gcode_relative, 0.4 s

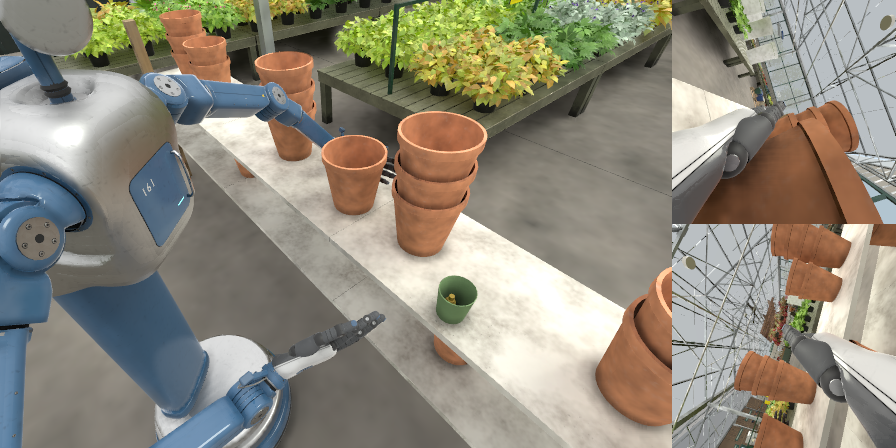R 537 -88 1153, 5 93 35, 99 -2 -10, 40, tips 79 147 105, 38 200 143, 6 218 145, -25 206 138, -55 171 125. L 612 606 1094, 0 -94 35, -99 4 10, 42, tips 79 -147 106, 38 -204 137, 6 -218 145, -25 -205 138, -57 -175 121. Camera 640 -580 1863, -9 73 -68, 99 10 -3

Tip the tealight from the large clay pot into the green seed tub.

T1 G91 G1 X0.0 Y0.0 Z0.0 A0.0 B0.0 C0.0 S40.1
T2 G91 G1 X-5.9 Y-13.7 Z0.2 A0.0 B0.0 C0.0 S42.1
